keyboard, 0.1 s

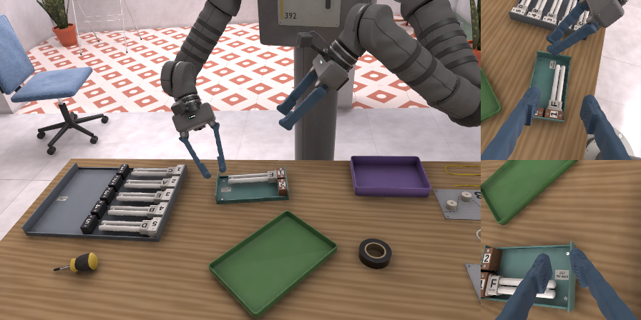R -118 550 724, 29 74 -60, -96 23 -18, 24. L 67 425 749, -67 74 1, 1 0 100, 52. Camera 624, -6 59 81, 100 9 0

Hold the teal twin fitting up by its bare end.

R> f9 s2
